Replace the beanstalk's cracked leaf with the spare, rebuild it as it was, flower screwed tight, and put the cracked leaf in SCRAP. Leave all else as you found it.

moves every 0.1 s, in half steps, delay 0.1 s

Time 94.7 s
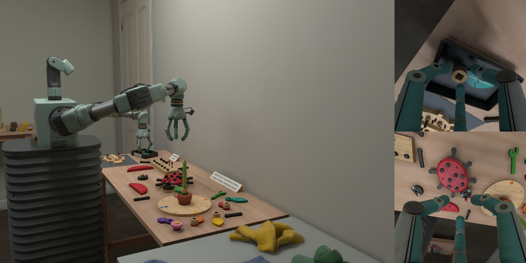C508 R476568658500600500516500401043t500470647i526514647m475515646e442517596 L408621824499600500598501520041t500528646i525486647m475486646e342551801

Li489506500
Lt500490500i491505500m510506500
Lt500495498i493504496m506504497
Lt500488493i483510489m516510490
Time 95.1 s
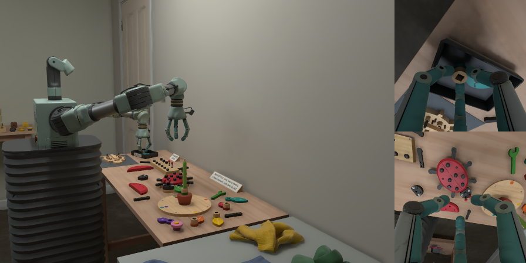C508 R476568658500600500516500401043t500470647i526514647m475515646e442517596 L408621824499600500598501520024t500519647i518490648m482489647e342551801

Lt500482489i476514483m523514484
Lt500483490i478513486m522512486
Lt500481489i476514484m525513484
Lt500481489i475514483m525514483
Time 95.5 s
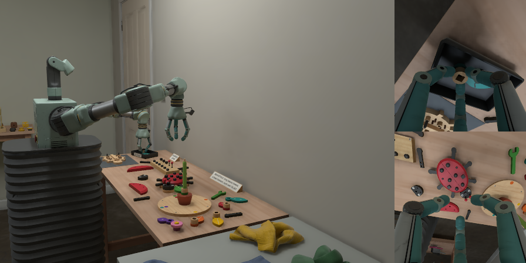C508 R476568658500600500516500401043t500470647i526514647m475515646e442517596 L408621824499600500598501520022t500518646i516491646m483490646e342551801

hold
hold
L496480498500496500500
L496462498500488500500
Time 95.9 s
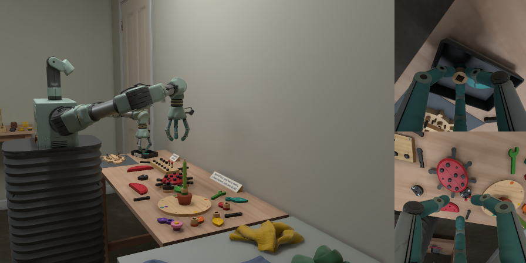C508 R476568658500600500516500401043t500470647i526514647m475515646e442517596 L408621824499600500598501520021t500518645i516491646m483490646e342551801

L491438493500474500500
L483424486500460500500
L474416477500452500500
L465416470500448500500
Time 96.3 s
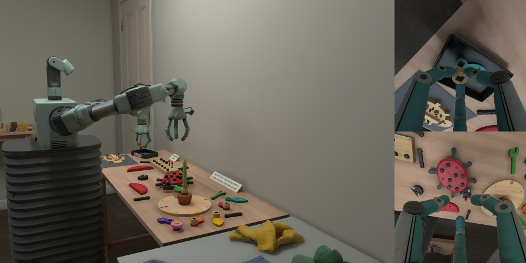C508 R476568658500600500516500401043t500470647i526514647m475515646e442517596 L407613823499600500594501533021t500518645i516491646m483490646e340548802

L462424465500446500500
L461436467500448500500
L473456475500462500500
hold
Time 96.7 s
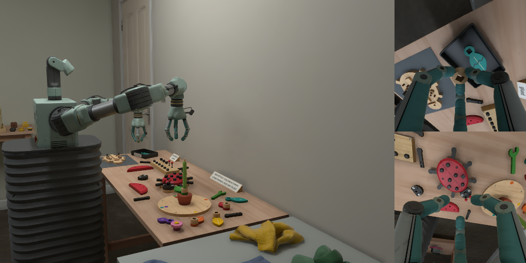C508 R476568658500600500516500401043t500470647i526515647m475515646e442517596 L401601818500600500580500560021t500518645i516491646m483490646e331541805

L493488493
hold
hold
hold
B500499499
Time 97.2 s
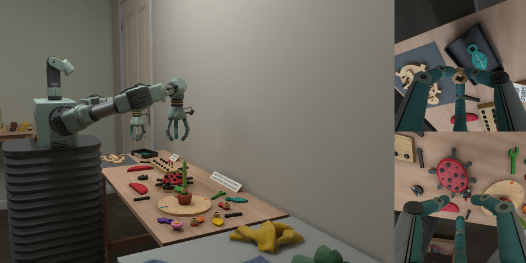C508 R476568658500600500516500401043t500470647i526514647m475515646e442517597 L401600817499600500578500563021t500518645i516491646m483490646e331541805

B500493495
B500481486
L501494494500500500500 B499466476
B498453467
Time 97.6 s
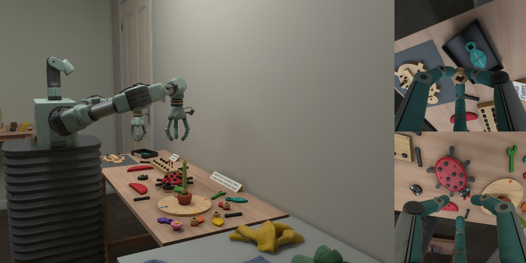C508 R477567654500600499515499401043t500470647i526514647m475515646e442517592 L404600815500600499579501562021t500518645i516491646m483490646e334541802

B497443460
B497437455
L496498498 B496434452
Lt500481490m526514483 B496436453
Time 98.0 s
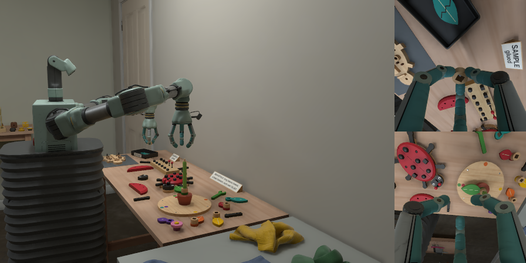C508 R486568610499600500502500400043t500470647i526514647m475515646e442517549 L433599778499600500586501551021t500518645i516491646m483490646e365541773

B497441457
B498449463
B498459470
B499471479
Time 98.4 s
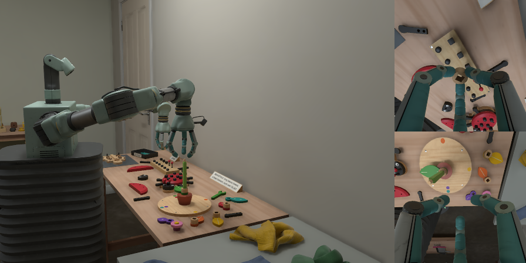C508 R487568570500600500491500400043t500470647i526514647m475515646e438517518 L455599743499600500591501541021t500518645i516491646m483490646e385541748

B500486489
B503492493
B507487488
B514473478
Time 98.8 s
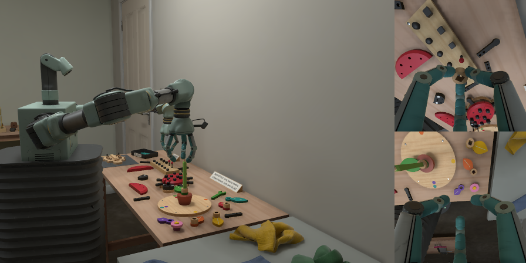C508 R487568560500600500488500401043t500470647i526515647m475515646e437517512 L460599734499600500592500538021t500518645i516491646m483490646e389541743

B519460468
B523449459
L504490482502500500500 B526443454
B527440451
